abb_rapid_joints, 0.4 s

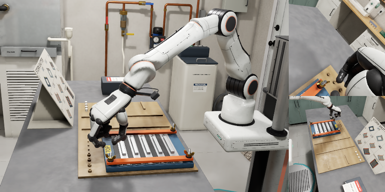R joints -27 29 87 -18 32 4, 704 333 85, 0 -3 -100, 93 36 -1, 9, tips 25 44 155, 25 89 156, 9 62 105, -14 57 94, -31 55 85. Torso joints 475. Base. Camera 795 1361 645, -19 -92 -34, -98 18 5
MoveAbsJ [-27.2,29.1,87.0,-18.0,32.3,4.3], vmax, fine, tool0;
g_MoveTo 9.5;
Set_thumb [24.8,44.4,154.5];
Set_index [24.8,88.8,156.4];
Set_middle [8.8,61.6,105.2];
Set_ring [-13.7,57.0,93.5];
Set_little [-30.5,55.2,84.6];
Set_torso [475.1];
Set_base [0.0,0.0,0.0];

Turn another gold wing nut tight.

MoveAbsJ [-27.3,30.8,85.0,-8.1,31.5,-8.4], vmax, fine, tool0;
g_MoveTo 9.2;
Set_thumb [24.9,44.5,154.7];
Set_index [24.6,88.2,156.4];
Set_middle [8.9,61.7,105.4];
Set_ring [-13.9,57.8,92.7];
Set_little [-30.0,55.2,84.4];
